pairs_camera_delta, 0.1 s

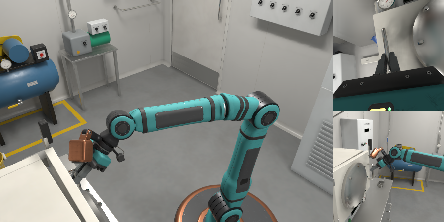R -292 216 910, -63 77 -3, 60 47 -65, 12. Camera 1864, 0 -82 -58

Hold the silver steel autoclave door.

position x=+34 y=-12 z=+15 rotation rx=+0.0 ry=+4.3 rz=+3.0 grip=-11
